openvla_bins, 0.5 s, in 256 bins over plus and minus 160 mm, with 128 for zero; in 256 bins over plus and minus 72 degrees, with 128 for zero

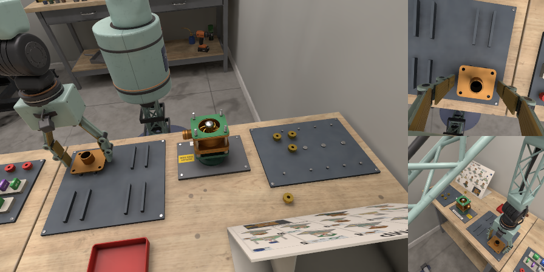R -368 68 716, 7 70 71, -99 13 -3, 119. Camera 563, -7 -70 -71

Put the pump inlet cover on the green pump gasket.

128 128 128 128 128 128 132
